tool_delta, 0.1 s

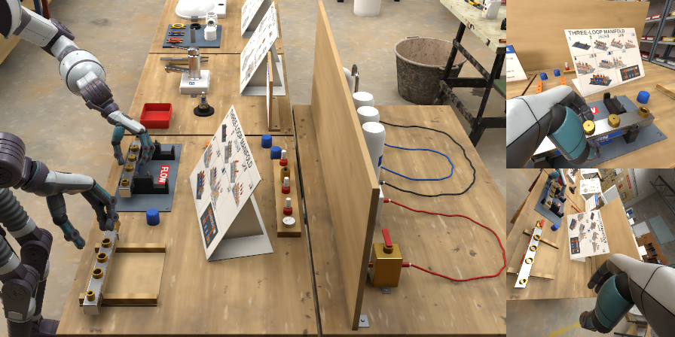R -341 850 1008, 38 88 -30, 56 4 82, 52, tips 21 22 153, 30 94 155, 6 94 155. L -396 1121 1697, 2 88 -48, -100 1 -1, 50, tips 22 -23 153, 30 -94 155, 5 -94 154. Base. Camera 1185, 0 56 83, 100 -1 0

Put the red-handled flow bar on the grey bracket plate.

R500500500i500500499m500500500 L515496480500499500501t500501500i500499500m500499500 B500500500
